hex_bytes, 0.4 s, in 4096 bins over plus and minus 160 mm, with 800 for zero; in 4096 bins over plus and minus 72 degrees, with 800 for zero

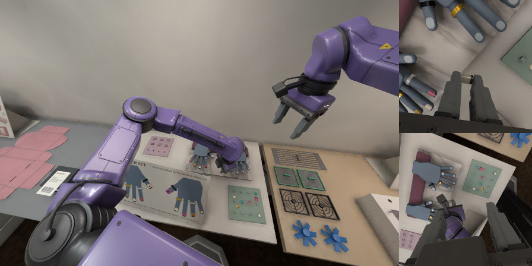R 266 282 293, 0 100 0, 37 0 -93, 60. L 114 604 328, -5 99 14, 33 15 -93, 17. Base. Camera 705, 0 73 69, 100 0 0

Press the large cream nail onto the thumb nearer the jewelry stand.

8008008008008008005C97D94748F88697C16E5E0E800800800
